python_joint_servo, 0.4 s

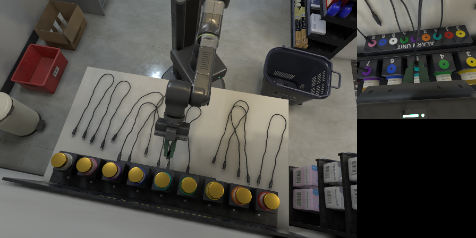R joints 38 24 70 -1 40 2, 526 -454 159, 55 -45 -71, 64 77 1, 10. Torso joints 255. Base. Camera 662 -495 882, -30 17 -94, 47 88 1
arm.servo_j([0.667, 0.427, 1.230, -0.018, 0.696, 0.032])
arm.gripper.move(0.010)
torso.move(0.255)
base.move(0.000, 0.000, 0.000)

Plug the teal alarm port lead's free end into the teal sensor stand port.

arm.servo_j([0.673, 0.454, 1.190, -0.008, 0.709, 0.008])
arm.gripper.move(0.000)
